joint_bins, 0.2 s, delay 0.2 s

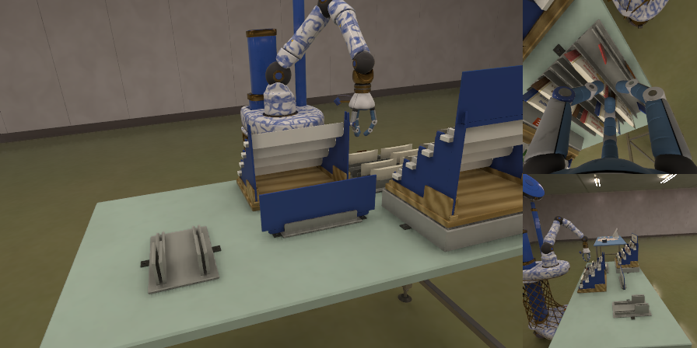R joints -73 36 -51 119 39 44 -115, 399 204 129, 1 -1 -100, -39 92 -2, 22, tips 0 -19 147, 16 9 146, -16 10 147. Torso joints 522. Base. Camera 1552 -500 492, -90 24 -36, 28 96 -7

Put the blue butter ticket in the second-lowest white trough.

127 131 141 117 119 125 102 39 128 128 128 128 128 128 128 128 128 128 128 128 128
